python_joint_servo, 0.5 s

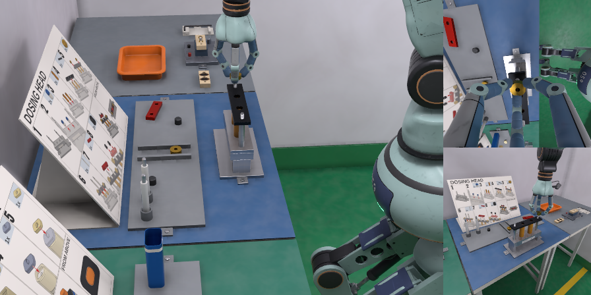R joints 20 5 110 4 55 -168, 378 -137 170, 0 -1 -100, -83 56 0, 22, tips 0 -17 147, 17 10 146, -18 10 146. Torso joints 202. Camera 457 1102 811, -3 -82 -56, -100 3 1
arm.servo_j([0.346, 0.090, 1.924, 0.066, 0.959, -2.926])
arm.gripper.move(0.022)
arm.move_thumb(0.000, -0.017, 0.147)
arm.move_index(0.017, 0.010, 0.146)
arm.move_middle(-0.018, 0.010, 0.146)
torso.move(0.202)

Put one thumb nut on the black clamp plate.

arm.servo_j([0.345, 0.095, 1.929, 0.067, 0.948, -2.925])
arm.gripper.move(0.007)
arm.move_thumb(0.000, -0.009, 0.143)
arm.move_index(0.008, 0.005, 0.142)
arm.move_middle(-0.008, 0.004, 0.142)
